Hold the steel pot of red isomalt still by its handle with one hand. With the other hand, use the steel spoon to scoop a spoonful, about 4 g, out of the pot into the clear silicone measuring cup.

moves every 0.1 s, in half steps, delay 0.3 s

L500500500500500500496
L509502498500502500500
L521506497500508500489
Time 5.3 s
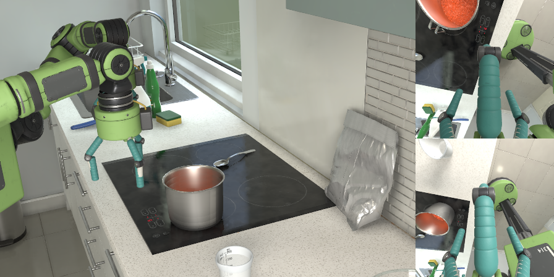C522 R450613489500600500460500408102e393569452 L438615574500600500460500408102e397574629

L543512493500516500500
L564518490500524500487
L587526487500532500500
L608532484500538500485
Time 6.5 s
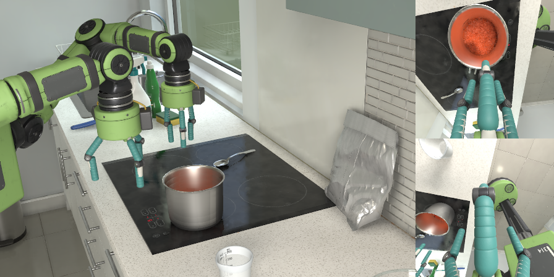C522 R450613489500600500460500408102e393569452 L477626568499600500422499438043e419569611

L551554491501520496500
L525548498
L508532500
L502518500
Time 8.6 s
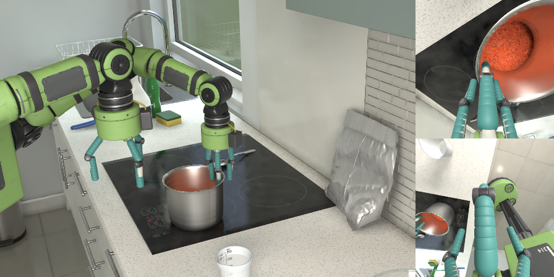C522 R450613489500600500460500408102e393569452 L497652564500600500408500461039e437580597

hold
L501502502
L499502504501494496500
L496502509501484496500
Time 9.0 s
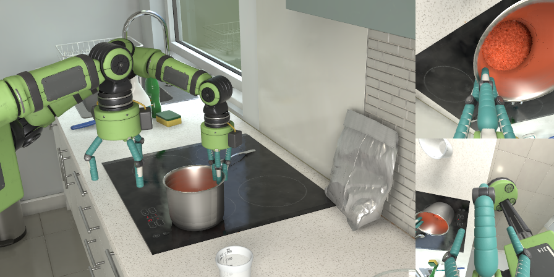C522 R450613489500600500460500408102e393569452 L496652564499600500408499461015e437580597

L492502515501474496500
L490502518501464496500
L490502518501460494500
L490502518503462495500
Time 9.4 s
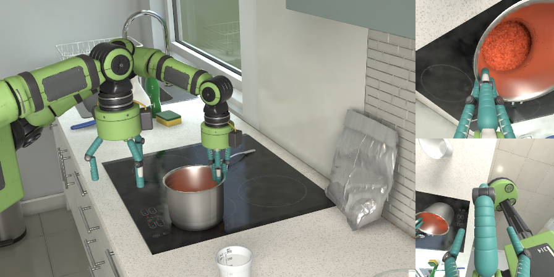C522 R450613489500600500460500408102e393569452 L496652565498600499410498457015e437580597

L490502518503464497500
L488502518503464497500
L488502518503462497500
L486502515503460497500
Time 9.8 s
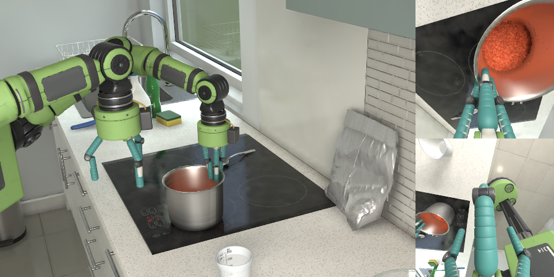C522 R450613489500600500460500408102e393569452 L494652568498600499421498439014e435579600

L484502515503462497500
L485502513505462497500
L483502512505464497500
L483502510505464497500
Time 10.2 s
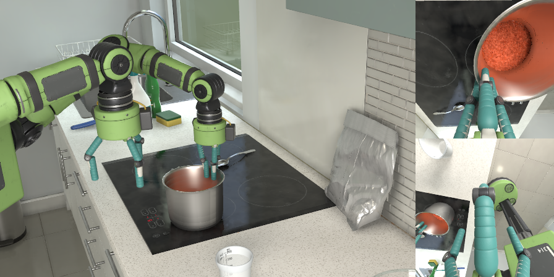C522 R450613489500600500460500408102e393569452 L491652571498600498436498423014e432578603

L483502510505464497500
L481502510505462497500e484482507
L481502510504462499500
L480502508504462499500
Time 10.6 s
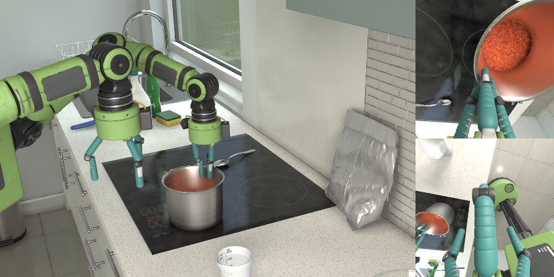C522 R450613489500600500460500408102e393569452 L488652572499600498453498412014e430577606

L480502506504464499500
L480502506504464499500
L478502505504462499500
L479502503506460499500
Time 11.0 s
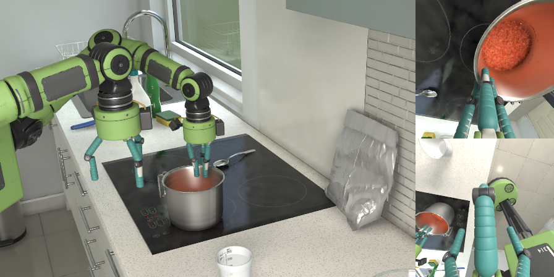C522 R450613489500600500460500408102e393569452 L484652574499600498474498404014e427575609

L481502504506464499500
L485502501506472499500
L491502502
L498502501504492501524
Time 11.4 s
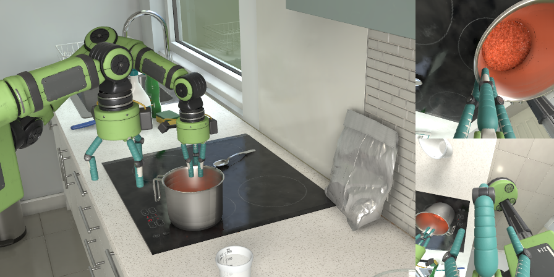C522 R450613489500600500460500408102e393569452 L481652574500600498495498400014e424574611

hold
hold
hold
hold
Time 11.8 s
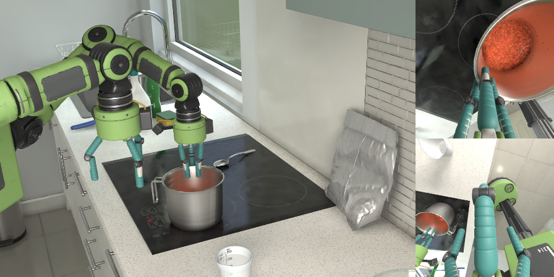C522 R450613489500600500460500408102e393569452 L479652575500600498505498400027e423573612

L498500500
hold
hold
hold
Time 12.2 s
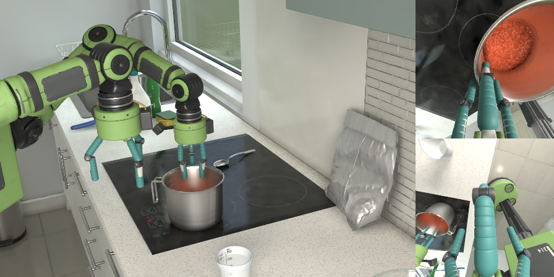C522 R450613489500600500460500408102e393569452 L479652575500600499505499400038e423573611

hold
hold
hold
hold
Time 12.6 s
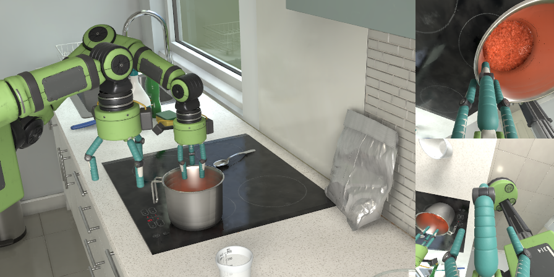C522 R451613489500600500460500408102e393569452 L479652575500600500505500400038e423573611

hold
hold
hold
hold
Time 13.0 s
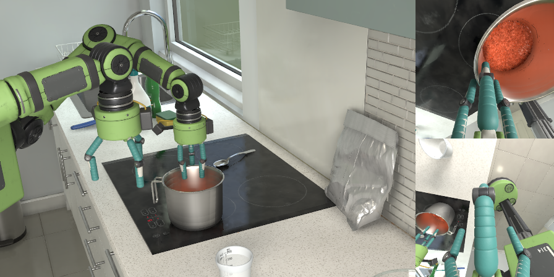C522 R451613489500600500460500408102e393569452 L479652575500600500505500400038e423573611

hold
hold
hold
hold
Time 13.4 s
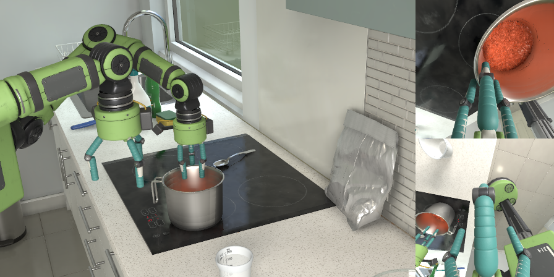C522 R450613489500600500460500408102e393569452 L479652575500600500505500400038e423573611

hold
hold
hold
hold
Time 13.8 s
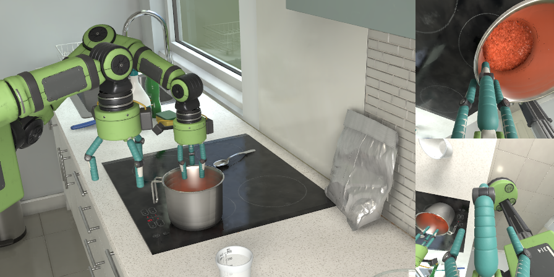C522 R450613489500600500460500408102e393569452 L479652575500600500505500400038e423573611

hold
hold
hold
hold
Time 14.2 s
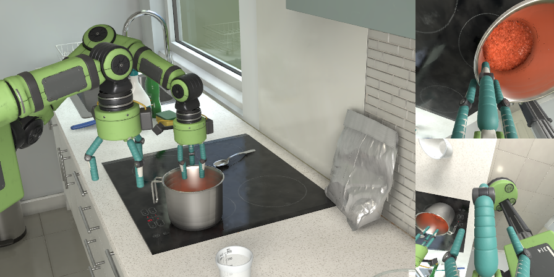C522 R450613489500600500460500408102e393569452 L479652575500600500505500400038e423573611

hold
hold
hold
hold
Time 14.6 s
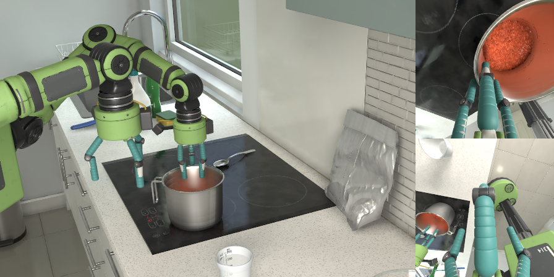C522 R450613489500600500460500408102e393569452 L479652575500600500505500400038e423573611

hold
hold
hold
hold
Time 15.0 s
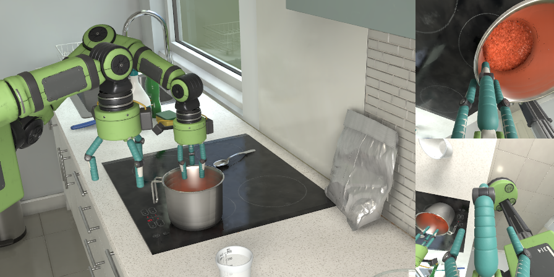C522 R450613489500600500460500408102e393569452 L479652575500600500505500400038e423573611

hold
hold
hold
hold
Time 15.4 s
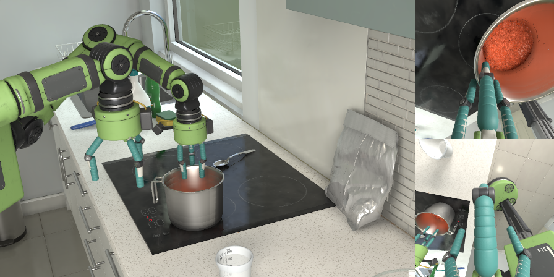C522 R450613489500600500460500408102e393569452 L479652575500600500505500400038e423573611

hold
hold
hold
hold
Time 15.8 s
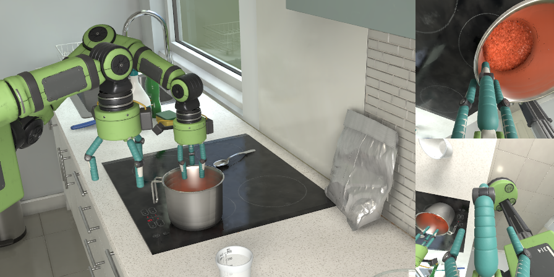C522 R450613489500600500460500408102e393569452 L479652575500600500505500400038e423573611

hold
hold
hold
hold
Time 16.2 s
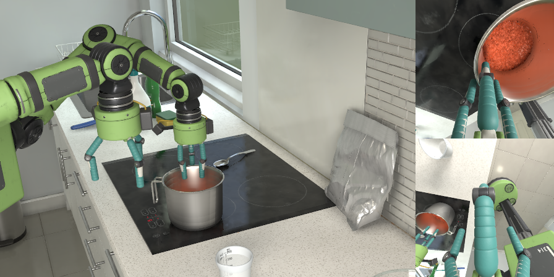C522 R450613489500600500460500408102e393569452 L479652575500600500505500400038e423573611

hold
hold
hold
hold
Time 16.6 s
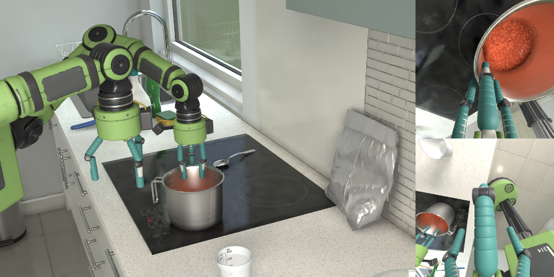C522 R450613489500600500460500408102e393569452 L479652575500600500505500400038e423573611

hold
hold
hold
hold
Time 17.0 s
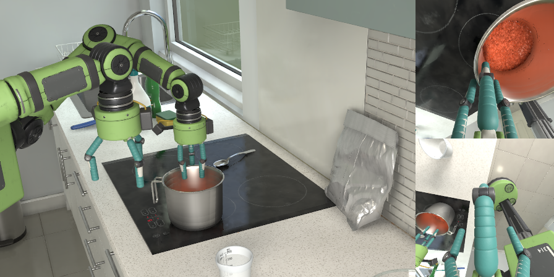C522 R450613489500600500460500408102e393569452 L479652575500600500505500400038e423573611

hold
hold
hold
hold
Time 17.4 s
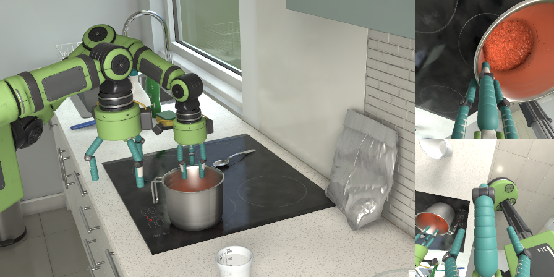C522 R450613489500600500460500408102e393569452 L479652575500600500505500400038e423573611

hold
hold
hold
hold
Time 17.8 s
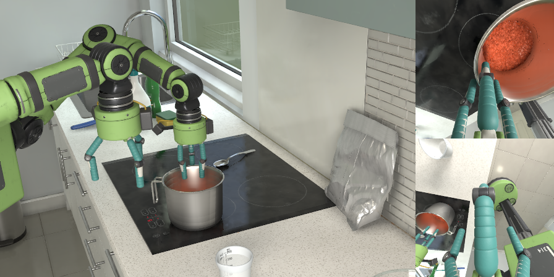C522 R450613489500600500460500408102e393569452 L479652575500600500505500400038e423573611

hold
hold
hold
hold
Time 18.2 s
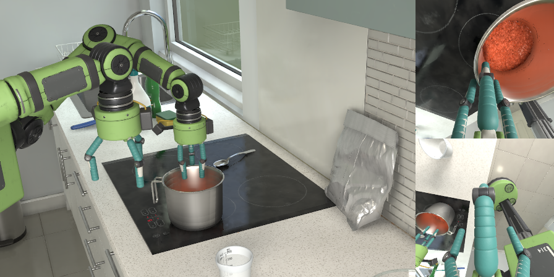C522 R450613489500600500460500408102e393569452 L479652575500600500505500400038e423573611

hold
hold
hold
hold
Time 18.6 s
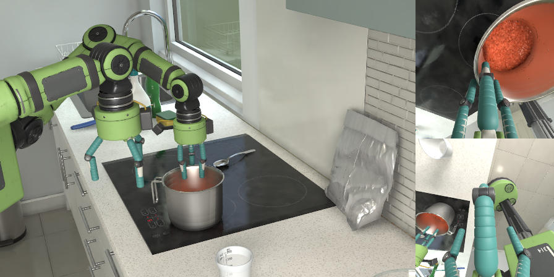C522 R450613489500600500460500408102e393569452 L479652575500600500505500400038e423573611

hold
hold
hold
hold
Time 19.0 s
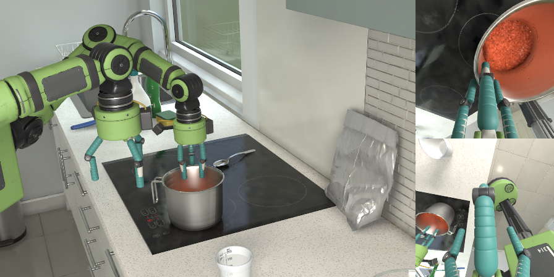C522 R450613489500600500460500408102e393569452 L479652575500600500505500400038e423573611

hold
hold
hold
hold
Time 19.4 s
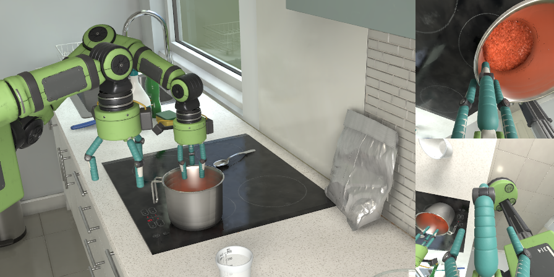C522 R450613489500600500460500408102e393569452 L479652575500600500505500400038e423573611

hold
hold
hold
hold
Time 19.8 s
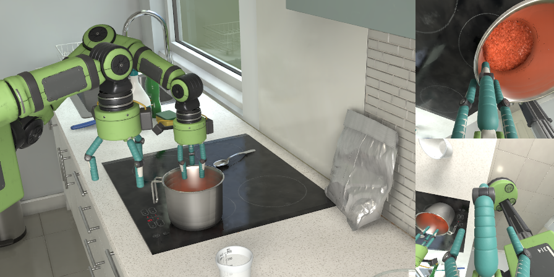C522 R450613489500600500460500408102e393569452 L479652575500600500505500400038e423573611

hold
hold
hold
hold
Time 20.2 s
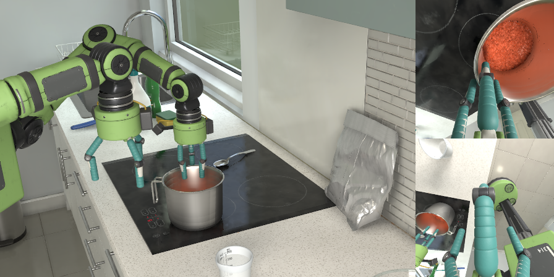C522 R450613489500600500460500408102e393569452 L479652575500600500505500400038e423573611

hold
hold
hold
hold
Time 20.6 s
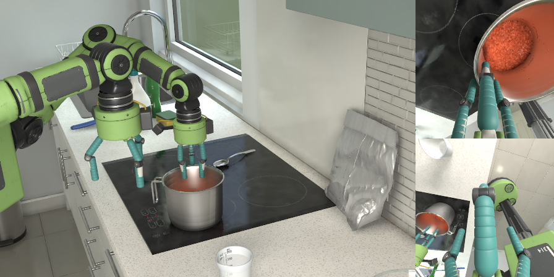C522 R450613489500600500460500408102e393569452 L479652575500600500505500400038e423573611

hold
hold
hold
hold
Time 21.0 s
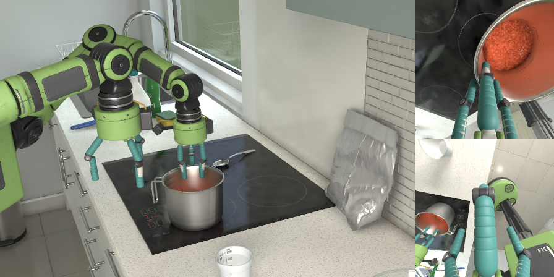C522 R450613489500600500460500408102e393569452 L479652575500600500505500400038e423573611

hold
hold
hold
hold
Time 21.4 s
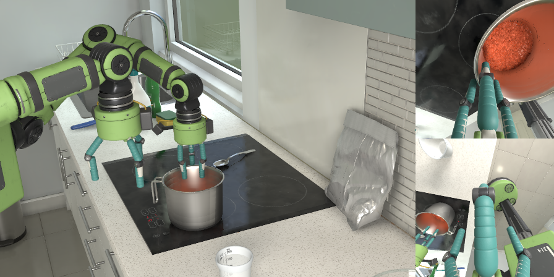C522 R450613489500600500460500408102e393569452 L479652575500600500505500400038e423573611

hold
hold
hold
hold
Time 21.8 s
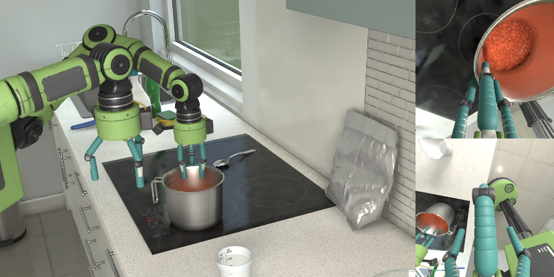C522 R450613489500600500460500408102e393569452 L479652575500600500505500400038e423573611

hold
hold
hold
hold
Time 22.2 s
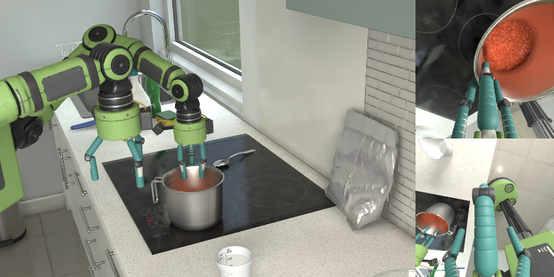C522 R450613489500600500460500408102e393569452 L479652575500600500505500400038e423573611

hold
hold
hold
hold
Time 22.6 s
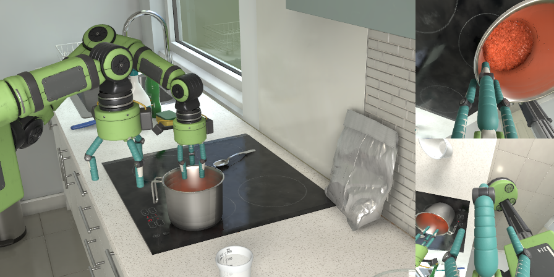C522 R450613489500600500460500408102e393569452 L479652575500600500505500400038e423573611

hold
hold
hold
hold
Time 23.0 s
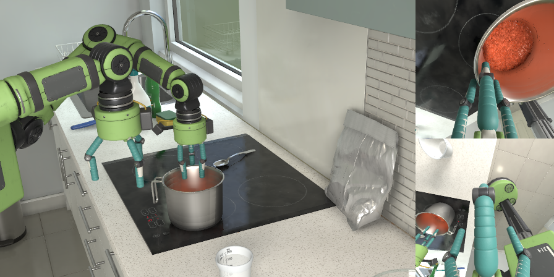C522 R450613489500600500460500408102e393569452 L479652575500600500505500400038e423573611

hold
hold
hold
hold
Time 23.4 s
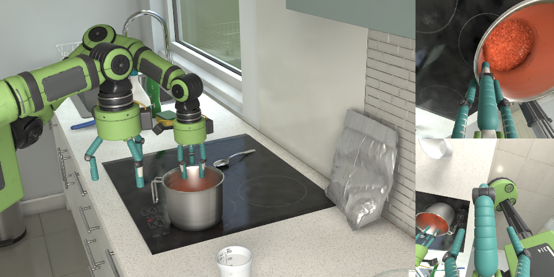C522 R450613489500600500460500408102e393569452 L479652575500600500505500400038e423573611

hold
hold
hold
hold
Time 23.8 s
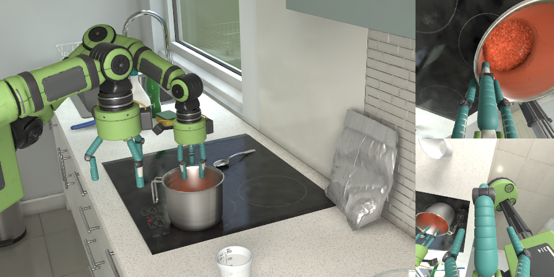C522 R450613489500600500460500408102e393569452 L479652575500600500505500400038e423573611

hold
hold
hold
hold
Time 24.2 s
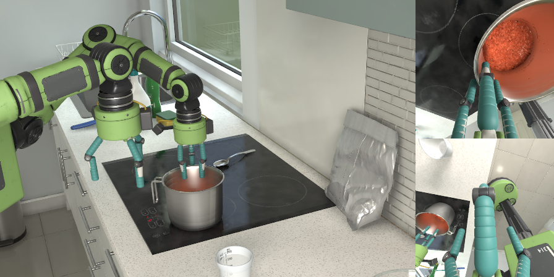C522 R450613489500600500460500408102e393569452 L479652575500600500505500400038e423573611

hold
hold
hold
hold
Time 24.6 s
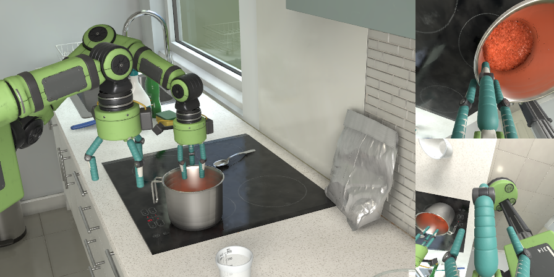C522 R450613489500600500460500408102e393569452 L479652575500600500505500400038e423573611

hold
hold
hold
hold
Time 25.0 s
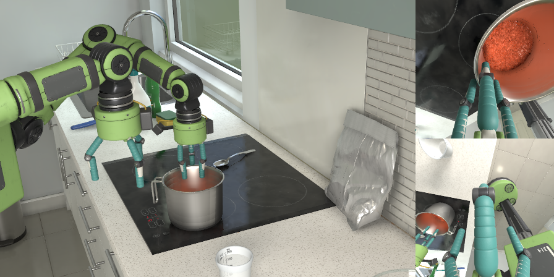C522 R450613489500600500460500408102e393569452 L479652575500600500505500400038e423573611

hold
hold
hold
hold
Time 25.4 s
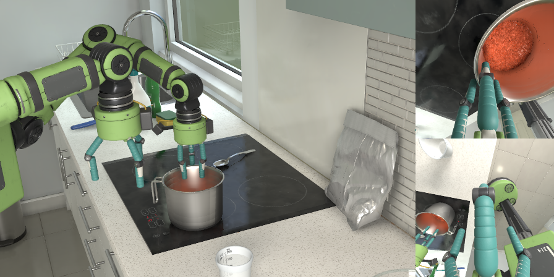C522 R450613489500600500460500408102e393569452 L479652575500600500505500400038e423573611

hold
hold
hold
hold
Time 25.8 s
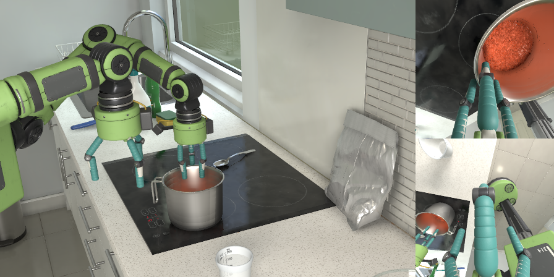C522 R450613489500600500460500408102e393569452 L479652575500600500505500400038e423573611

hold
hold
hold
hold
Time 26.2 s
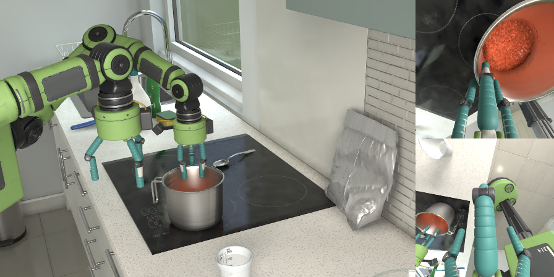C522 R450613489500600500460500408102e393569452 L479652575500600500505500400038e423573611

hold
hold
hold
hold
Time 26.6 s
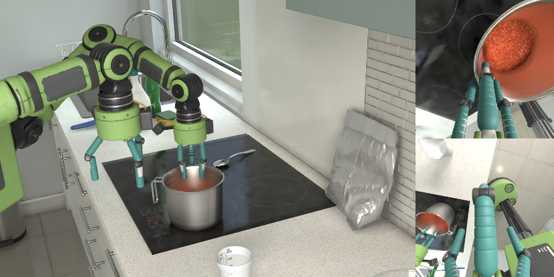C522 R450613489500600500460500408102e393569452 L479652575500600500505500400038e423573611

hold
hold
hold
hold
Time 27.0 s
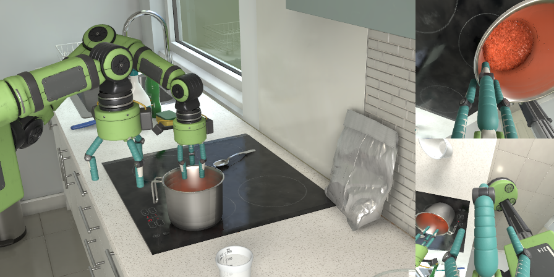C522 R450613489500600500460500408102e393569452 L479652575500600500505500400038e423573611

hold
hold
hold
hold
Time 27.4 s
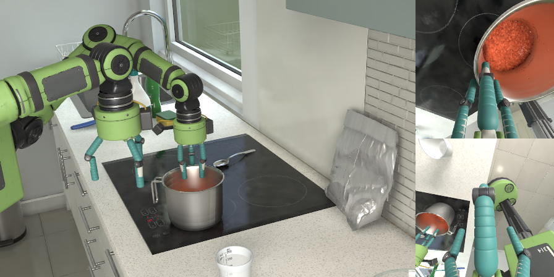C522 R450613489500600500460500408102e393569452 L479652575500600500505500400038e423573611

hold
hold
hold
hold
